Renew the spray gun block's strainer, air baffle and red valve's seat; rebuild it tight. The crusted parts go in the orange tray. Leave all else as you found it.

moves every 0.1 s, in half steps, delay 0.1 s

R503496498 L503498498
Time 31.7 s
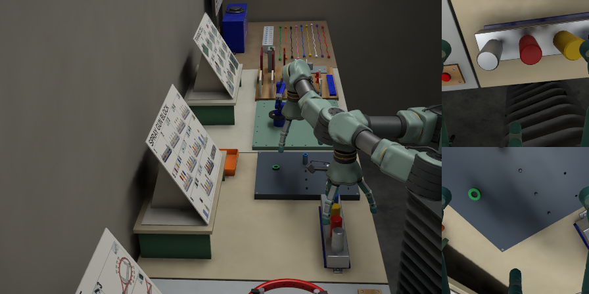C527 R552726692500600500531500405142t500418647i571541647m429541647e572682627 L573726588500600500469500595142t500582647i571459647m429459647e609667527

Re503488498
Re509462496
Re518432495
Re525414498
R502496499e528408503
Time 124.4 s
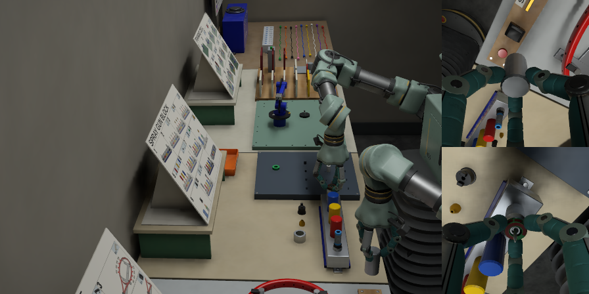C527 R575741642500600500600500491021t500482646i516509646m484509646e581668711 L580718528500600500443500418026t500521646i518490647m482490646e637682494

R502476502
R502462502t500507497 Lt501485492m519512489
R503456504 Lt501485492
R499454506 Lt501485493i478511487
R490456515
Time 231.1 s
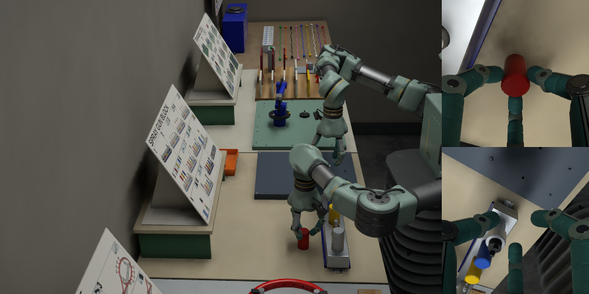C527 R576727659500600499600500490041t500471646i525514647m475514646e587669729 L548752598499600500443500418034t500525647i521488646m478488646e583697537

Li502499500m499499500
hold
Li501499500
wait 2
L502486500
L502468500
L510442499
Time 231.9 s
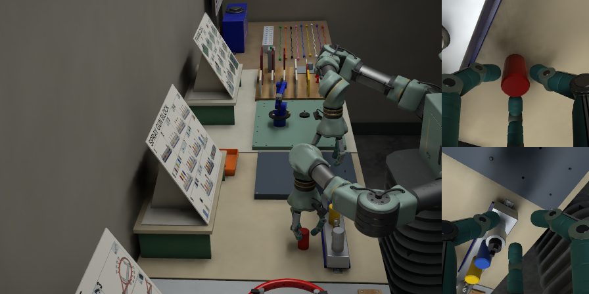C527 R576727659500600499600500490041t500471646i525514647m475514646e587669729 L548751598499600500443500418038t500527647i524486646m477487646e583696537

L522422497
L546412494
L569414489
L589432484
L598456481e525490460
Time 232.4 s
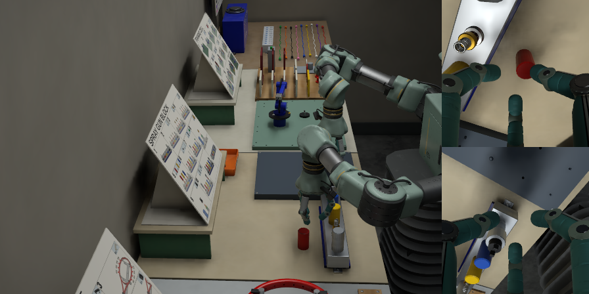C527 R576727659500600499600500490041t500471646i525514647m475514646e587669729 L557735597499600500443499418038t500527647i524486646m477487646e586687533

L590484482
L571512487500500498500
L545532492
L524546497
L510552499
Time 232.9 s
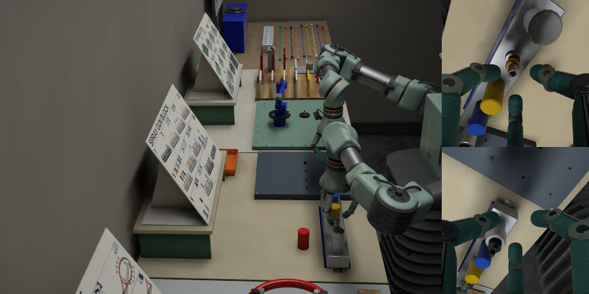C527 R576727659500600499600500490041t500471646i525514647m475514646e587669729 L570737594499600500443500418038t500527647i524486646m477487646e589690528

L504554499
L502544502
hold
hold
hold
